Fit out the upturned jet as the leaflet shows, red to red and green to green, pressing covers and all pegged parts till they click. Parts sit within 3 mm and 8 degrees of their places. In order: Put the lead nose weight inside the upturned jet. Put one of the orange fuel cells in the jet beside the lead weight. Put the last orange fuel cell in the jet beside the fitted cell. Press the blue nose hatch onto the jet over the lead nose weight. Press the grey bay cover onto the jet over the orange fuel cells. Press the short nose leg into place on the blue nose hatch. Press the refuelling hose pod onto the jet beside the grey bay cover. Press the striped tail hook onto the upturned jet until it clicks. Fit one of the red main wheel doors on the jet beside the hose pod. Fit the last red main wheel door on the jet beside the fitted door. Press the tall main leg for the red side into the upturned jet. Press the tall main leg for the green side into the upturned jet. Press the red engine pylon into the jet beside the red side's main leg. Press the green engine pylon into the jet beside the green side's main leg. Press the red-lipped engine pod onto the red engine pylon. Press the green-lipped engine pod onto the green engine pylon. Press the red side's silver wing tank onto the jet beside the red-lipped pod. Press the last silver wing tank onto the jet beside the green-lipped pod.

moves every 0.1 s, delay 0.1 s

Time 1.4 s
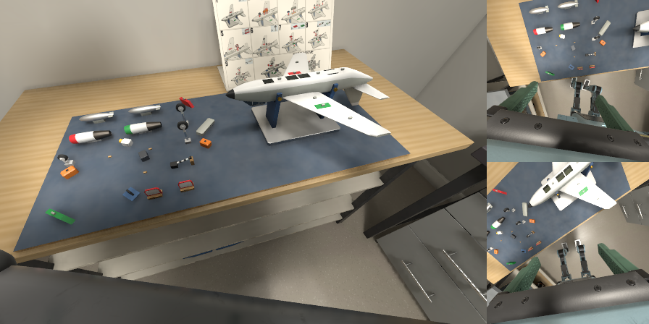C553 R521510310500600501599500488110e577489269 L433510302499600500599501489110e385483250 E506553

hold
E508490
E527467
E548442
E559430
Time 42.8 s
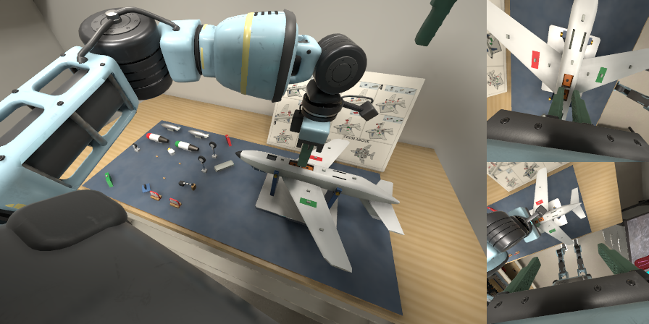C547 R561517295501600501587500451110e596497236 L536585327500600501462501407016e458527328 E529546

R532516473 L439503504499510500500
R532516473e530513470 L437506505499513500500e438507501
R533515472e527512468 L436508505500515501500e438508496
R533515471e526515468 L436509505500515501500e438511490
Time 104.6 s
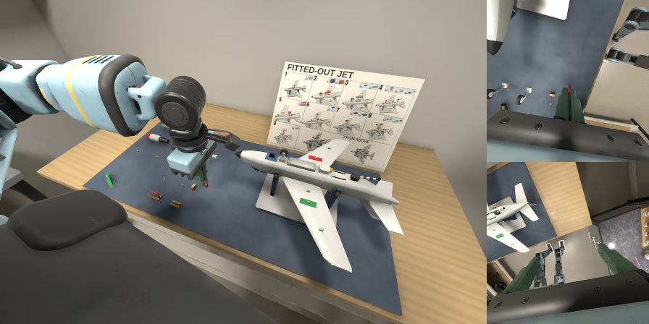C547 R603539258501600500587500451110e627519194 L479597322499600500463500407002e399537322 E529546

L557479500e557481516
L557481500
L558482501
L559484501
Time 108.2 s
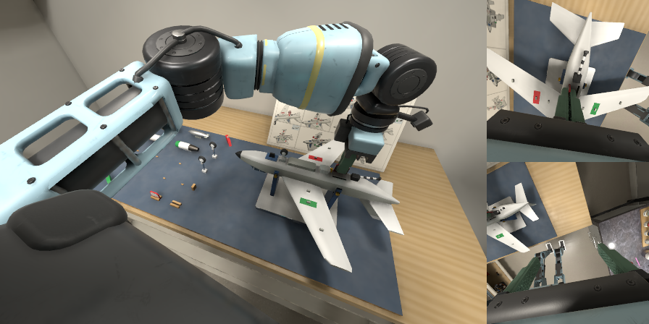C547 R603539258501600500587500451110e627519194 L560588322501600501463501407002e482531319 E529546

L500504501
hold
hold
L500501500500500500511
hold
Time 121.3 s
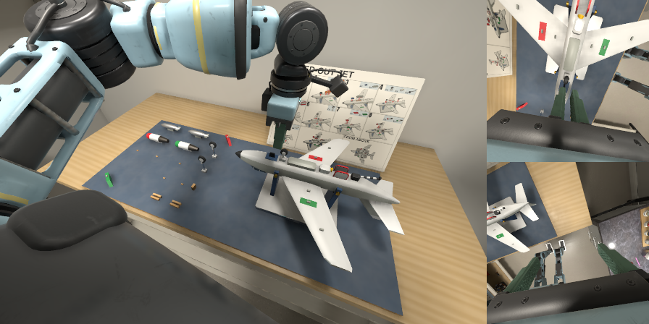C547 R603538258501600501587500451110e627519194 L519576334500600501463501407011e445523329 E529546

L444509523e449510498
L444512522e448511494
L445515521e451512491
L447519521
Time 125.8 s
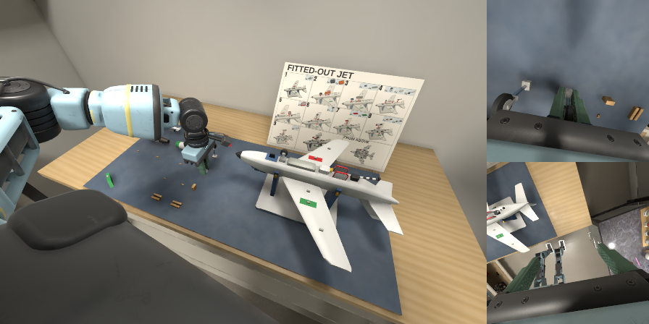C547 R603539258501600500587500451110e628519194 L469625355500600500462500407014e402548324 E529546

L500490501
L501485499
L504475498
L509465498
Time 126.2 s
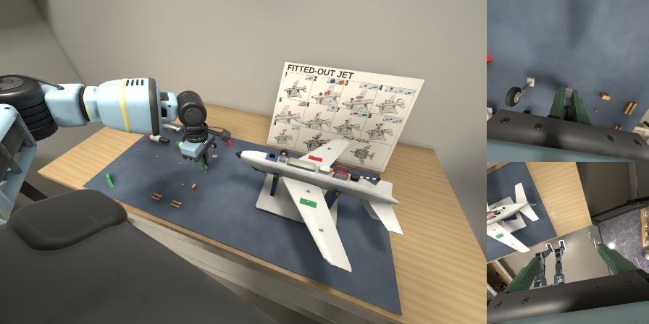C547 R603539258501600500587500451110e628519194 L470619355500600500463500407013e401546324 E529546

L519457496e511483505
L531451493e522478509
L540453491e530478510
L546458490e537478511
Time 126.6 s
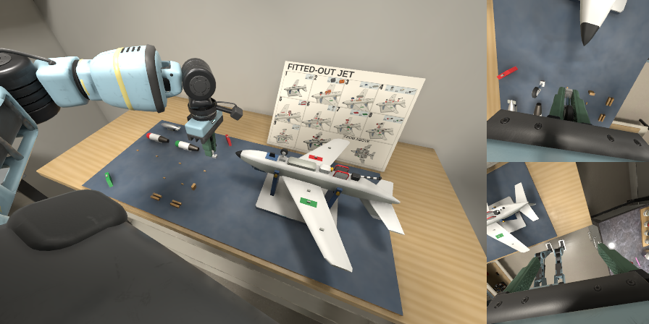C547 R603538258501600500587500451110e627519194 L480598352500600501463501407013e406539325 E529546

L551465489
L555468489
L557475488
L558480487e553485502
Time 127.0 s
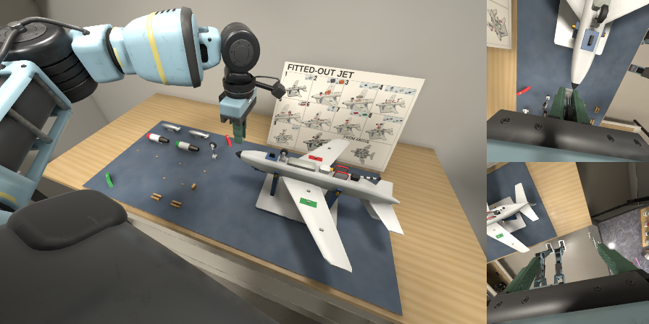C547 R603539258501600500587500451110e627519194 L503583347499600500463500407013e425530330 E529546

L560485486e556486498
L561491487
L560500487
L556509488
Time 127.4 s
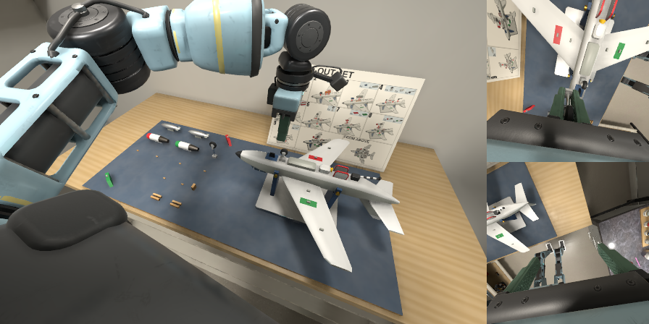C547 R603538258501600500587500451110e627519194 L530578341499600500463500407013e450525329 E529546

L547519490e544509489
L535526493
L521529497
L510528499
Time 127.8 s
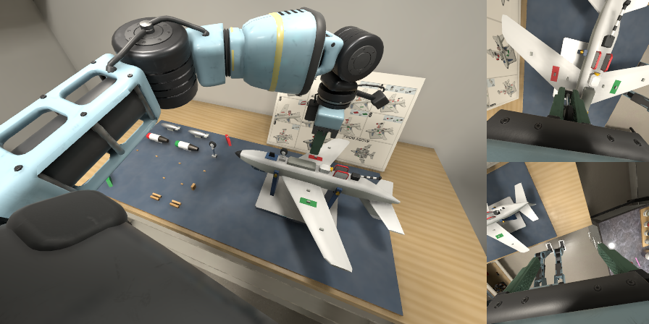C547 R603538258501600500587500451110e627519194 L548586336499600500463500407013e471529325 E529546

L503522500
L500514500
L500507500
hold
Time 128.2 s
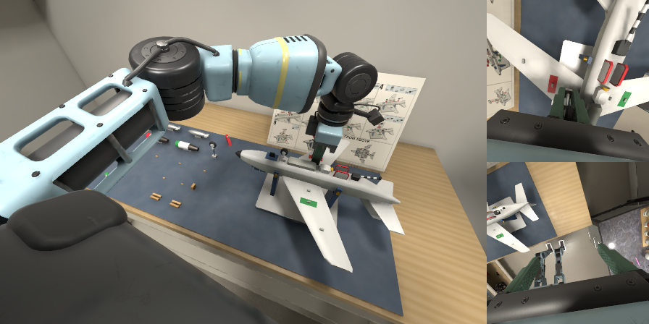C547 R603538258501600500587500451110e627519194 L550594336500600500463500407013e474535324 E529546

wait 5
L499502500
L499503500501500501500
L500504501
L501503500
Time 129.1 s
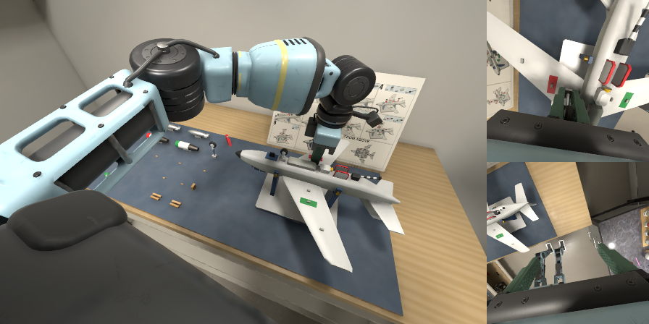C547 R603538258501600500587500451110e627519194 L550595336499600501463500407013e474535325 E529546

L500504500
L500504500
L500504500
L500503500
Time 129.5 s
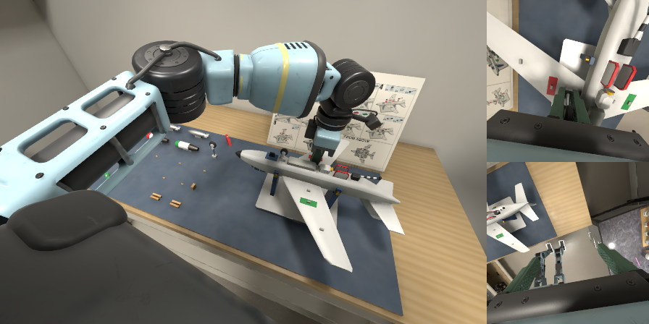C547 R603538258501600500587500451110e627519194 L550597336499600501463501407013e474536325 E529546

L500503500
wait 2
L500505500
L500508500
L500510500
L500512500
hold
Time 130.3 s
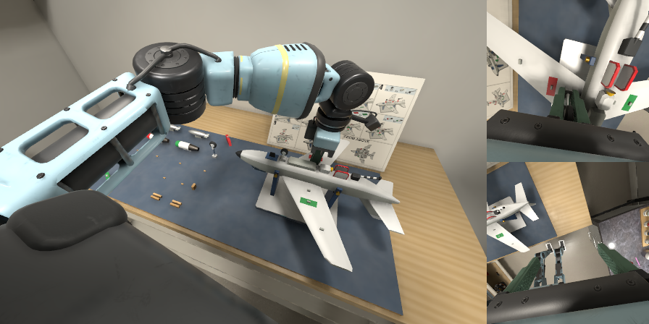C547 R603538258501600500587500451110e628519194 L550597336499600501463501407013e474537325 E529546

hold
L500507500e500498499
L500503500
L500500500
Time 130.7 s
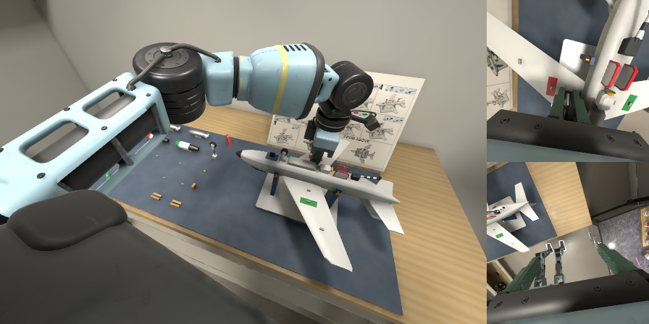C547 R603538258501600500587500451110e628519194 L550598336500600501463501407013e474536325 E529546

L500498500
hold
L500497500500500500500
hold
hold
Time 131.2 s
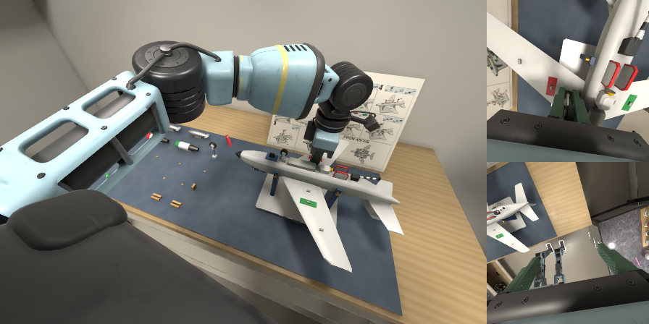C547 R603539258501600500587500451110e627519194 L550598336500600501463501407013e474536325 E529546

L501497500500500500511
hold
hold
hold
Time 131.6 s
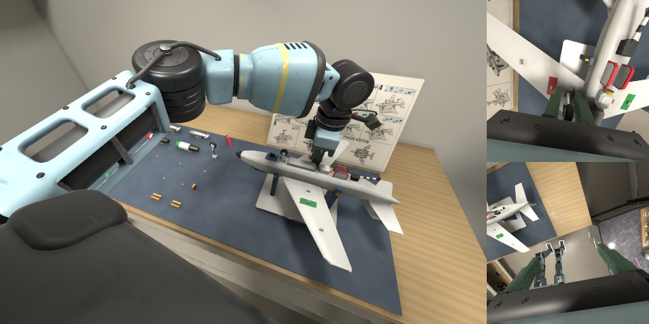C547 R603539258501600500587500451110e627519194 L550597336500600501463501407024e474536325 E529546

hold
L499501500
hold
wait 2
L500493500
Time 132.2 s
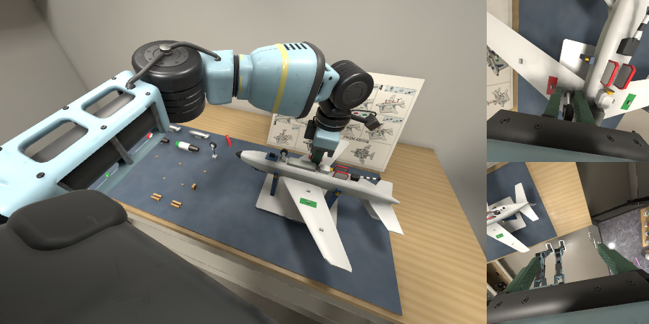C547 R603539258501600500587500451110e627519194 L550597336500600501463501407024e474536325 E529546

L500485500
L500474500
L500468500
L501469500
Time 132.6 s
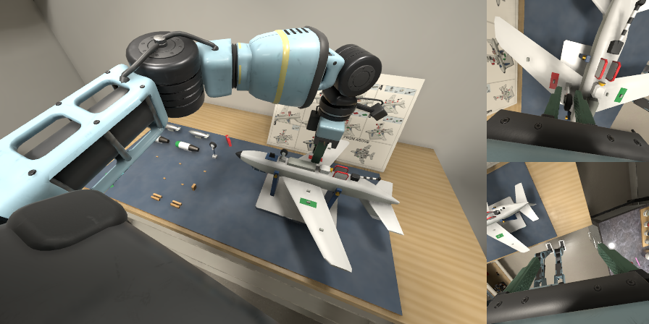C547 R603539258501600500587500451110e627519194 L550589336500600501463501407024e474533324 E529546

L499475500
L493482503e495489500
L484489508e487491504
L471497513e473497510
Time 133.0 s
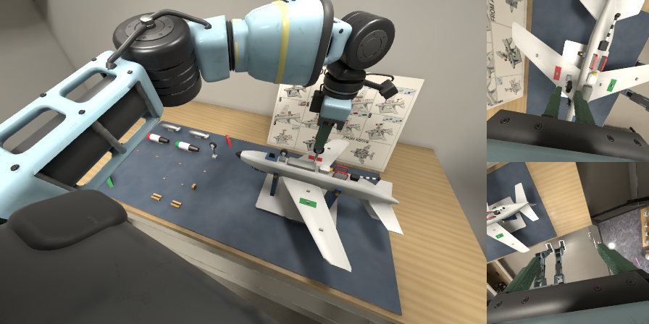C547 R603539258501600500587500451110e627519194 L548579337500600501463501407024e473528324 E529546

L460502519e462500513
L452507523e454502513
L448512524e450506511
L446514525e452509509
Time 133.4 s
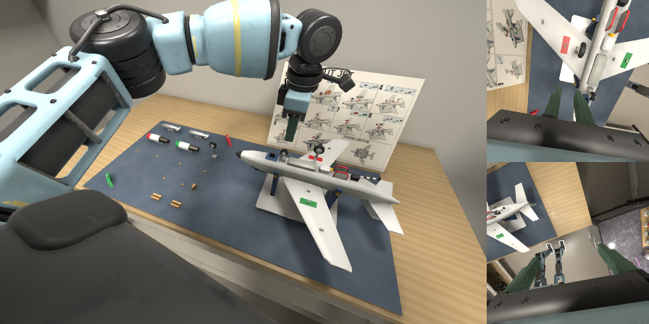C547 R603539258501600500587500451110e627519194 L529580346500600501463501407024e457527329 E529546

L447515525e453509505
L447517525e455509502
L447519525e457513500
L448519525e459512497
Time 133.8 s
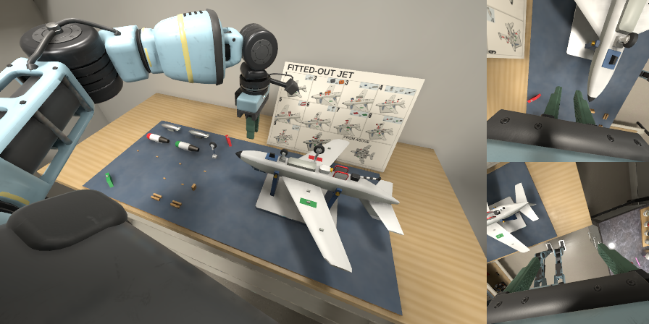C547 R603539258501600500587500451110e627519194 L506588358500600501463501407024e435531331 E529546

L450520524e464511496
L456519521e471511495
L463518517e476510495
L471517514500500500500e482509496
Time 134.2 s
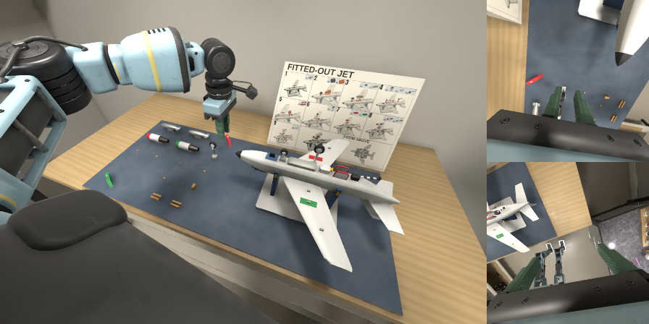C547 R603538258501600501587500451110e627519194 L485596368500600501463500407024e419536330 E529546

L478515511e488507497
L486511507e493503498
L493508503e496503499
L497506501e499503500
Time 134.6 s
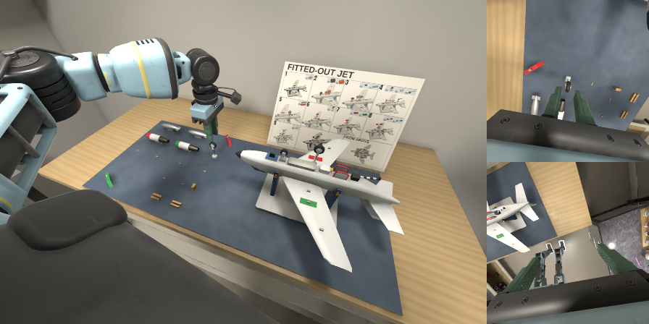C547 R603538258501600501587500451110e627519194 L477602372500600500463500407024e413539328 E529546

hold
hold
L500501499
hold
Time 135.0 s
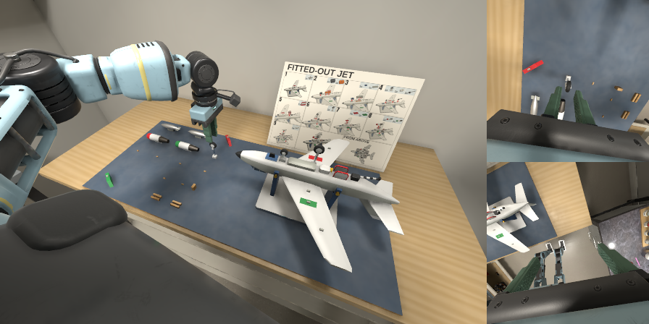C547 R603539258501600500587500451110e627519194 L476603372499600500463500407024e413540328 E529546

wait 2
L500505500
L500511500
L500517500
L500521500
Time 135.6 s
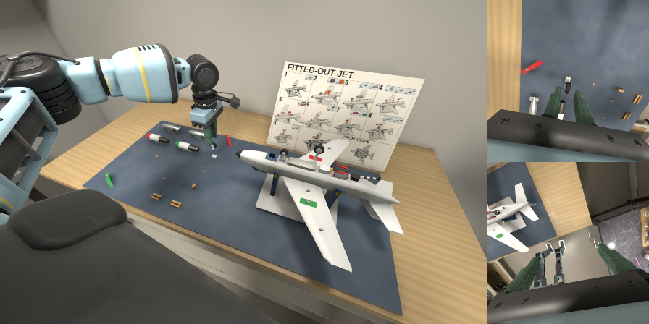C547 R603539258501600500587500451110e627519194 L476605372499600500463500407024e413541329 E529546

L500524499
L500523500
L500522500
L500521500
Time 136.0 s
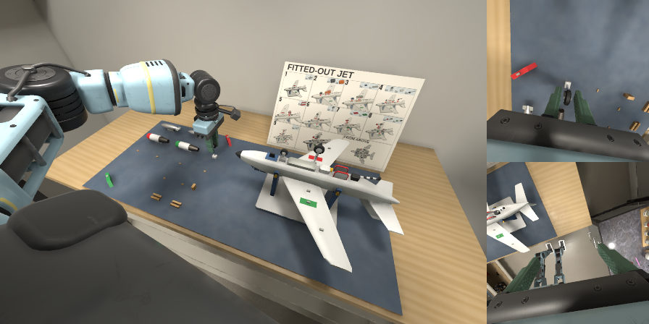C547 R603539258501600500587500451110e627519194 L476615372499600500462500407024e414545329 E529546

L500517500
L500512500e503501501
L500508500
L500506500
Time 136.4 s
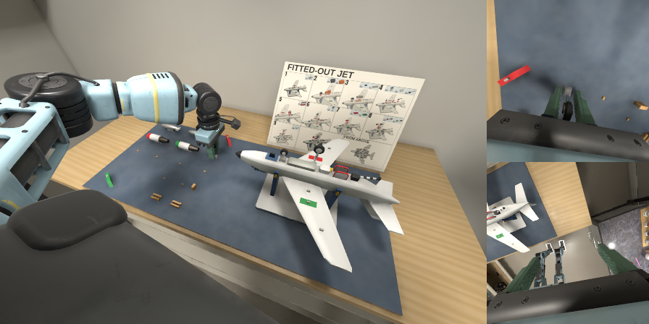C547 R603539258501600500587500451110e627519194 L476623372499600500462500407024e415548329 E529546

L500504500
hold
hold
L500500500500501500476
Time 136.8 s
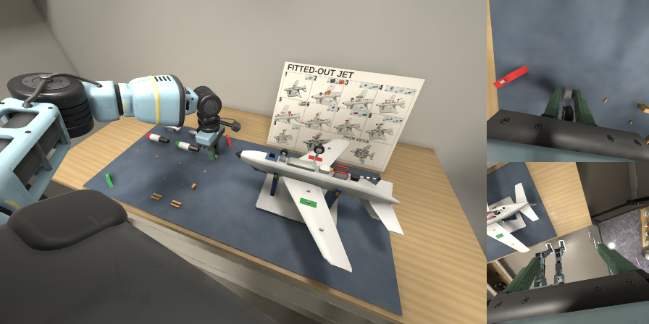C547 R603539258501600500587500451110e627519194 L476625372500600500462500407024e415548329 E529546

hold
hold
hold
hold
hold
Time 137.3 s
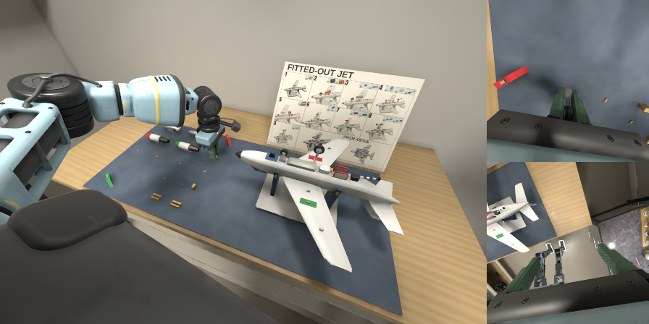C547 R603539258501600500587500451110e627519194 L476625372500600500462500408014e415548329 E529546

L500497500
L500494500
L500491500
L501487499
L504478496
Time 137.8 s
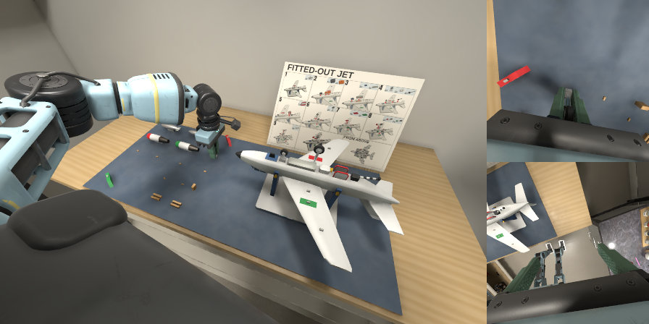C547 R603539258501600500587500451110e627519194 L476622372500600500462500408013e415548329 E529546

L509470492
L518463485
L527457477e510479502
L533457472
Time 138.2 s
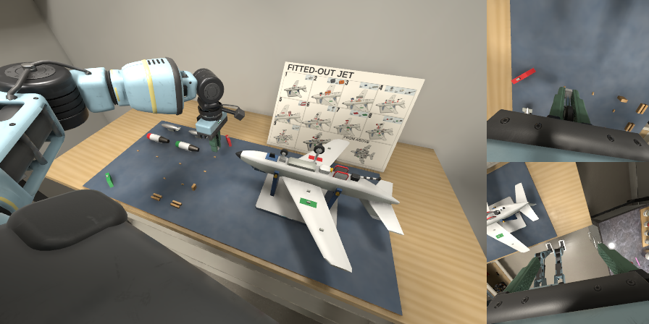C547 R603539258501600500587500451110e628519194 L481610368500600501462501408013e415543329 E529546

L536460469
L538463468
L539466466e527479502
L541468465
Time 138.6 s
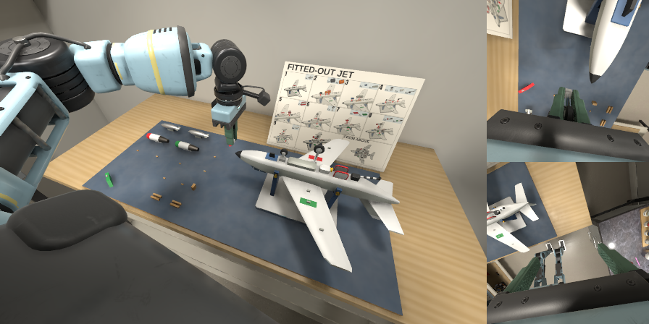C547 R603538258501600500587500451110e627519194 L496591355500600501462501408013e423534330 E529546

L542471465
L543476463
L544479462e539483496
L545486462e542485494
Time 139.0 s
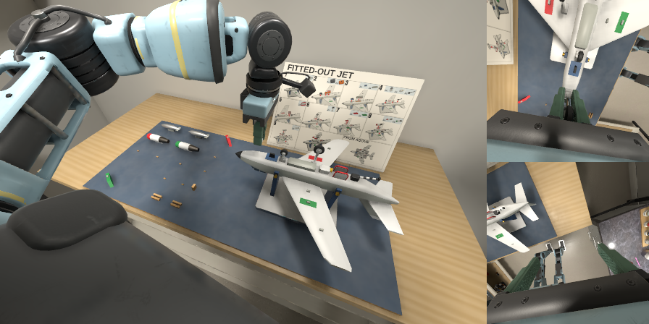C547 R603539258501600500587500451110e627519194 L514579339500600501462501408013e438527330 E529546

L544493463e544491493
L539504467e539499494
L532516473e532505495
L524526480e525510497
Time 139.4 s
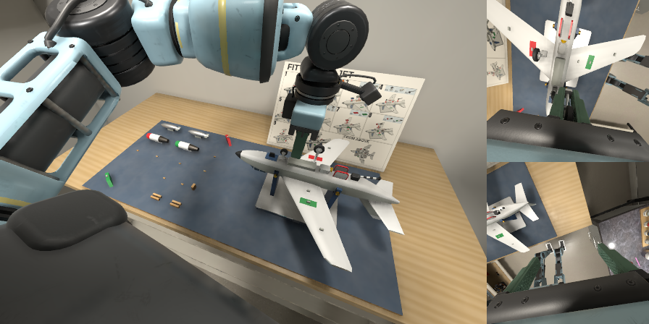C547 R603538258501600500587500451110e627519194 L533576322499600501462500408013e456522327 E529546

L516533486e519514499
L510532492
L504528497
L501521499
